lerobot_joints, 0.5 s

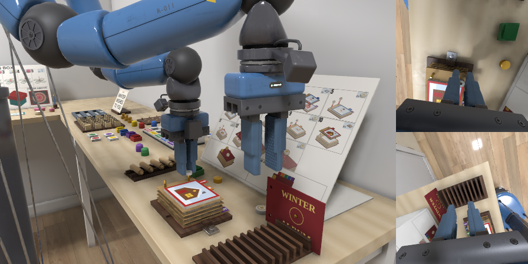R joints 7 38 67 0 -104 -128, 652 -286 170, 2 -1 -100, -85 -52 -1, 24. L joints -35 26 71 0 -96 -13, 495 -80 71, 0 0 -100, 75 66 0, 14. Torso joints 794. Base. Camera 632 -674 317, -18 95 -26, 98 18 -2
{"right_j1.pos": 6.9, "right_j2.pos": 38.4, "right_j3.pos": 66.6, "right_j4.pos": -0.4, "right_j5.pos": -103.7, "right_j6.pos": -128.2, "right_grip.pos": 26, "left_j1.pos": -35.5, "left_j2.pos": 25.6, "left_j3.pos": 70.7, "left_j4.pos": 0.1, "left_j5.pos": -96.3, "left_j6.pos": -13.1, "left_grip.pos": 15, "t1.pos": 794.3, "forward.pos": 0.0, "left.pos": 0.0, "turn_left.pos": 0.0}

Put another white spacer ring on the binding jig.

{"right_j1.pos": 6.9, "right_j2.pos": 38.4, "right_j3.pos": 66.6, "right_j4.pos": -0.4, "right_j5.pos": -103.7, "right_j6.pos": -128.2, "right_grip.pos": 26, "left_j1.pos": -35.5, "left_j2.pos": 25.7, "left_j3.pos": 67.7, "left_j4.pos": 0.1, "left_j5.pos": -93.5, "left_j6.pos": -13.1, "left_grip.pos": 12, "t1.pos": 794.4, "forward.pos": 0.0, "left.pos": -0.1, "turn_left.pos": 0.0}
